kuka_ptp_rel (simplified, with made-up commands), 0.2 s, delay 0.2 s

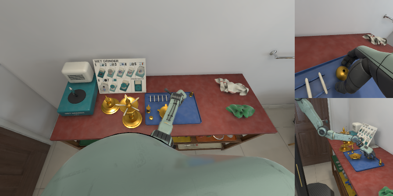R joints 47 22 59 -7 -42 37, 548 -481 27, 28 7 -96, 25 -97 0, 64, tips 19 14 149, 31 98 150, 8 98 150, -14 48 80. Torso joints 752. Base. Head -23 57. Camera 94 -28 939, 50 -22 -84, -40 -92 0

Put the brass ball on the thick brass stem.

GRIP(49.5)
SET_thumb({thumb_x 0.1, thumb_y 2.1, thumb_z 0.0})
SET_index({index_x 0.0, index_y -4.1, index_z 0.0})
SET_middle({middle_x 0.1, middle_y -3.3, middle_z 0.0})
